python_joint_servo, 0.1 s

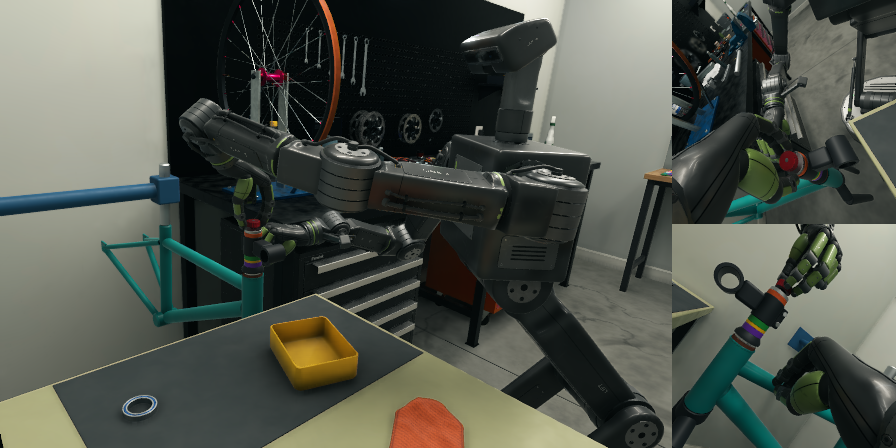R joints 13 31 -28 117 -164 29 -160, 526 -94 17, 62 36 -70, 61 33 72, 0, tips 14 41 123, 22 51 126, 4 50 125, -12 51 122, -28 53 109. L joints 95 4 -78 39 121 -101 -87, 527 -5 147, 1 0 -100, 64 77 0, 32, tips 14 -23 124, 24 -70 125, 6 -70 125, -10 -41 66, -21 -40 59. Torso joints 351. Base. Camera 414 896 414, -6 -96 -28, -100 4 6
right.servo_j([0.230, 0.546, -0.480, 2.041, -2.862, 0.506, -2.800])
right.gripper.move(0.000)
right.move_thumb(0.014, 0.041, 0.123)
right.move_index(0.022, 0.051, 0.126)
right.move_middle(0.004, 0.050, 0.125)
right.move_ring(-0.012, 0.051, 0.122)
right.move_little(-0.028, 0.053, 0.109)
left.servo_j([1.657, 0.062, -1.366, 0.685, 2.120, -1.764, -1.511])
left.gripper.move(0.032)
left.move_thumb(0.014, -0.023, 0.124)
left.move_index(0.024, -0.070, 0.125)
left.move_middle(0.006, -0.070, 0.125)
left.move_ring(-0.010, -0.041, 0.066)
left.move_little(-0.021, -0.040, 0.059)
torso.move(0.351)
base.move(0.000, 0.000, 0.000)

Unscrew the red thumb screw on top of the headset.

right.move_thumb(0.015, 0.044, 0.123)
right.move_index(0.021, 0.048, 0.125)
right.move_middle(0.004, 0.049, 0.125)
right.move_little(-0.028, 0.054, 0.109)
left.servo_j([1.670, -0.006, -1.371, 0.567, 2.098, -1.851, -1.644])
left.move_little(-0.022, -0.040, 0.058)
